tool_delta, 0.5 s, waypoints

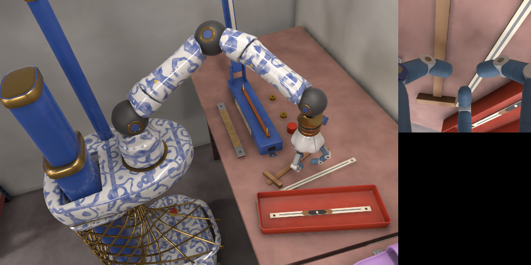R 210 839 650, 0 100 0, 29 0 -96, 33, tips 0 -25 133, 21 12 132, -21 12 133. Camera 1662, -10 71 70, 99 15 0

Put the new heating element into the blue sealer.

R530540501500500490501t500500500i499500500m500500500
